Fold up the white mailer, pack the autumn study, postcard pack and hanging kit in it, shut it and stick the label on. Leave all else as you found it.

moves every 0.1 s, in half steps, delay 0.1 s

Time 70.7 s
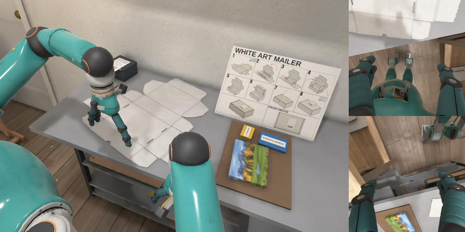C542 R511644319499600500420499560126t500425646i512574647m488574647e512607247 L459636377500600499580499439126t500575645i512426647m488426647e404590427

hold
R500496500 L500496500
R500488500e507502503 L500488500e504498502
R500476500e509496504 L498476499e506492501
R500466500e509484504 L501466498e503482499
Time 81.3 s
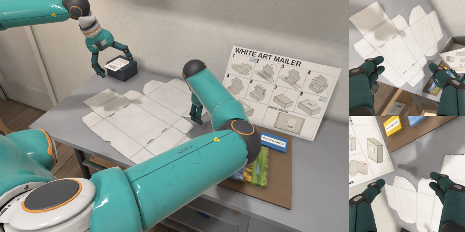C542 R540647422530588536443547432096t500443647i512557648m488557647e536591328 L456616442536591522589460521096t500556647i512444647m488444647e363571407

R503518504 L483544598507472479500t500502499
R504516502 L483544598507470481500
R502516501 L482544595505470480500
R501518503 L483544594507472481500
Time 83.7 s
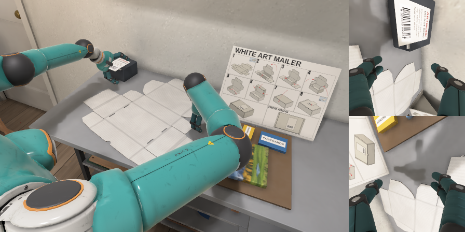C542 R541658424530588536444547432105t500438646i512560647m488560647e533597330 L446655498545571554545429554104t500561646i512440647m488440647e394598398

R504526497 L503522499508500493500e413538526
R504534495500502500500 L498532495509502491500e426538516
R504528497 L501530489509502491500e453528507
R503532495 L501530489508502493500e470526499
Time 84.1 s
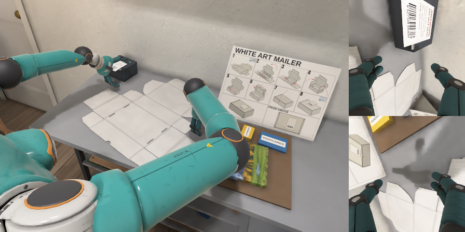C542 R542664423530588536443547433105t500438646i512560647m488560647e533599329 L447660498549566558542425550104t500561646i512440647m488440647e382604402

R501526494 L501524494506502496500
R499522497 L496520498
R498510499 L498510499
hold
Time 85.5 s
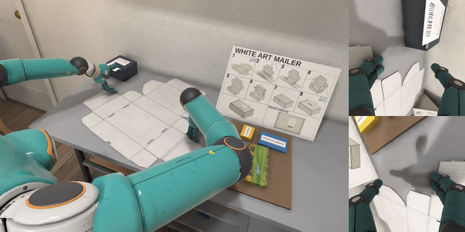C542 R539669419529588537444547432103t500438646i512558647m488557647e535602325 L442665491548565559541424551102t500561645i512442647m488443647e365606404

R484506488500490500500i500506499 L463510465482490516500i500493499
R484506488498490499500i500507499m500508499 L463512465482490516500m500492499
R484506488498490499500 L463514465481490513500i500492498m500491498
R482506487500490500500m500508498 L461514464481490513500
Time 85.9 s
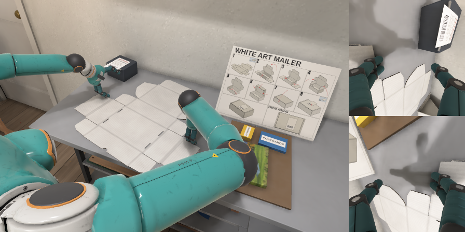C542 R536669417527588538449547428103t500438646i512559647m488558647e536601324 L436666485538576553544435562102t500561645i512442647m488442647e360603405

R482508487500490500500i500506499m500508498 L462516463480490515500i500492498m500490498
R481508489500490500500m500508498 L463516461481490513500i500492499m500490498
R481508489500490500500 L461516460483490512500i500492499m500490498
R479508488500490500500 L458514458490490507500i500492499m500490498
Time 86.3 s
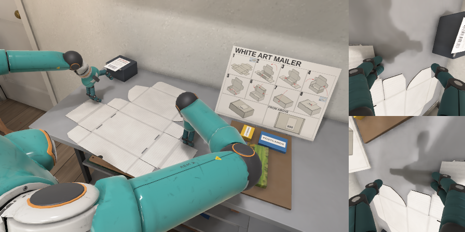C542 R532669415524588540454547424105t500438646i512560647m488560647e538601321 L428668476527586544544448573103t500561645i512441646m488442647e355600405

R480508486500490500500 L458512454496490503500m500490498e448488498
R480508486500490500500m500508499 L458510452497490501500m500490498
R479508488500490500500 L458510452499490502500
R479508488500490500500 L457510451500490500500
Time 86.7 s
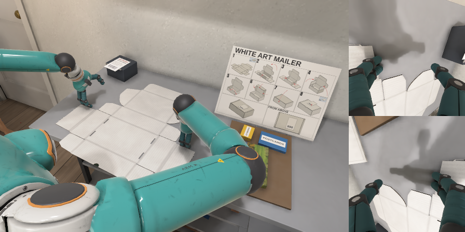C542 R528668412521588542460547421105t500438646i512560647m488561646e539601319 L420668467522588542540453579105t500561645i512439647m488439647e346598405

R477508487500492500500 L457510451500490500500
R477508487500492500500i500505498m500507498 L458510452500490500500
R476508489501490498500 L461510451500492500500m500492498
R476508489501490498500i500504499 L459510450499490502500
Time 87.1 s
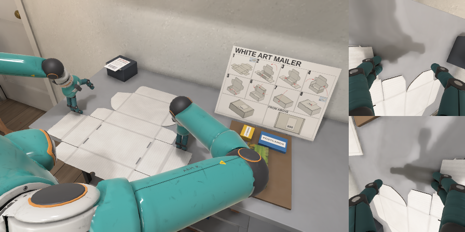C542 R524668410518589543466547418106t500438646i512562646m488561647e540601318 L412668457519588543534453582106t500561645i512439647m488439647e335596403

R477508487500490500500 L460510453501490503500
R481508489502492501500i500503500 L466510460502492501500m500493498
R484508492502494501500i500502500m500506499 L473510468500494500500
R487508494500496500500 L482510476i500495498
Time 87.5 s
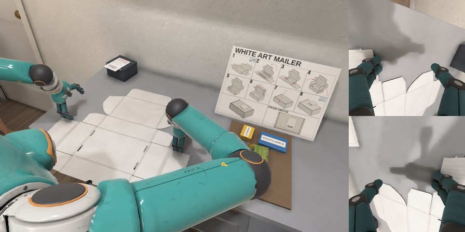C542 R519668408515588545472547416107t500438646i512562646m488561646e541601316 L404668446515588545528453584106t500561645i512439647m488438646e326596399

L487510485500498500500m500494499
R495508497i500502500 L491510491m500495499
Li500496499
hold
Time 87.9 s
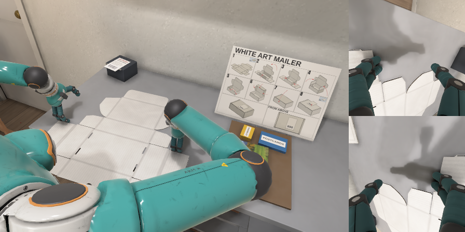C542 R518668408515588545473547416106t500438646i512562646m488561646e540601316 L402668444515588544526453584106t500561645i512438646m488439646e324595399

Ri500502500m500505499
Li500497500
Lm500495499e497520496
Ri500501500 L498510499e494542489
Li500498500e492556483
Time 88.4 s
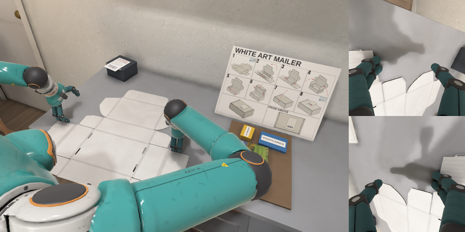C542 R518668408515588544474547416106t500438646i512561647m488561646e541601316 L402669444515589544527453584106t500561645i512438646m488439646e324597398

R498508499 L498508499502500501500e494558480
Li500498500e497560479
Lm500495500e498562477
L500508500i500498500m500496500e500562476
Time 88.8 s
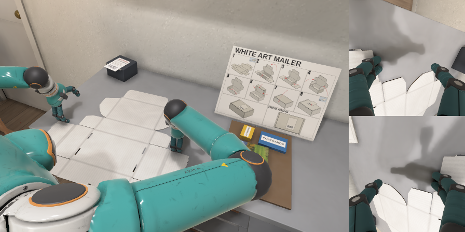C542 R518668408514588544473547416106t500438646i512561647m488561646e541601316 L402669444514589544527454585106t500561645i512439646m488439646e323608395

Le506562474
Rm500505500 Le509564471
Li500499500e512560470
Rm500504500
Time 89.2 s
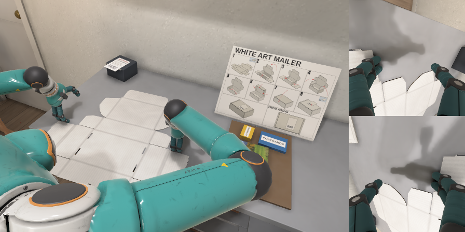C542 R518668408514588544473547416106t500438646i512561647m488561647e541601316 L402669444514589544527454585106t500561645i512438646m488439647e325623388

Li500500501m500497499
Ri500499500
Li500501500
L500510500
R499500502 L500506500m500498500
R498464504500504504500 L501490503m500498500
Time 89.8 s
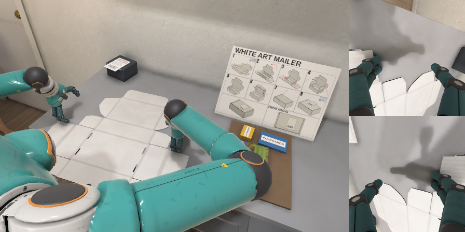C542 R518668408514589544473546416106t500438646i512561647m488561647e541600316 L402669444514589544527454585106t500561645i512439647m488439646e325624388

R497430507498508510500t500505500i500495500m500498499e507460503 L503472504t500506500i500495500m500492500
R494438508496514518500t500512500i500488500m500489500 L504458500501500498500t500509500i500492500m500491500
R489470506493518525500i500488500m500488500 L504464491497502496500m500495500
R489490506489520528500t500508500i500495500m500489500 L509478480494502495500
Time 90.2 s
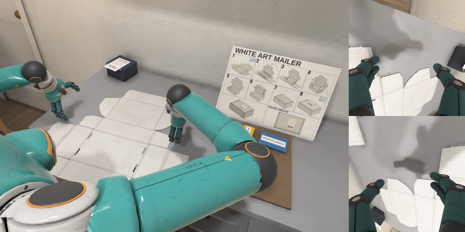C542 R516657409508591541462541417093t500445646i512554647m488557646e541595317 L403662444515589544527454585119t500568645i512433647m488430646e326622389

R488494508491520529500t500504500i500496500m500495500 L514490469490502493500
R489498506491520529500t500495500i500499500m500499500 L517498464488502492500
R489498504491520529500t500502501i500491500m500493501 L515502463488504492500
R489498506491520529500t500499500i500499500m500498500 L515506463488504492500
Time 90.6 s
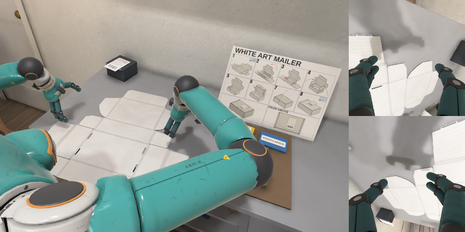C542 R513655410494594535443525422085t500448646i512549647m488550646e540595319 L406660437520590537526458587123t500570645i512431646m488431646e325622389

R490498507491520529500t500507500i500495500m500494500 L518506462488502492500
R492500507489520528500t500517498i500490499m500488499 L517504464488502492500
R494498508489522528500t500501499i500502500m500501500 L515502463489504490500
R492498507492522527500i500505500m500504500 L515504463489504490500
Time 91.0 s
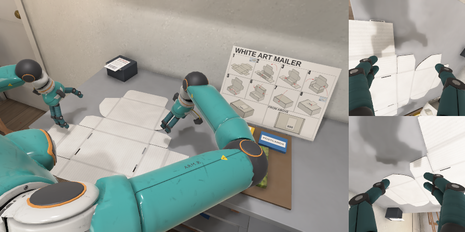C542 R511655411478593530428505431066t500458646i512541646m488541646e539597321 L410660428527592529525464590123t500570645i512431646m488431646e325624388

R492498507492520527500 L515504463488504492500e502518490
R494498508491520529500t500496500 L516504461488504492500
R496496509491520529500 L515504463488502492500
R496496509492520527500 L517502464488502492500
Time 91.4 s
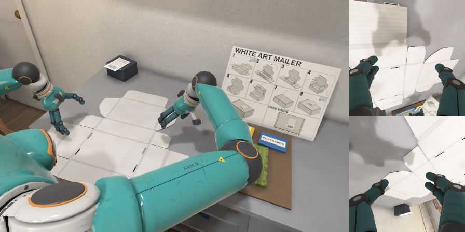C542 R509653413463588528419484444079t500451645i512548647m488547647e538600322 L413661420534592521526470592123t500570645i512431646m488431646e325627386

R498498508492520527500 L515504463488504492500
R498498508491520529500 L516504461486504491500
R498498508491520529500 L517504464489502490500
R500498509491520529500 L517504464489502490500
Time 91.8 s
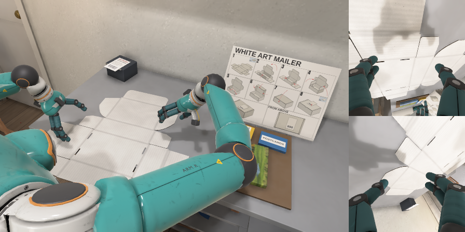C542 R508652415449581529417463458080t500451645i512548647m488548647e536603323 L417661411540591511526477594123t500570645i512431646m488431646e325630384

R500498509491522529500 L515504463488504492500
R500498509492522527500 L515502463488504492500
R502500510492520527500 L515502463488504492500
R502500510491520529500 L515504463488502492500
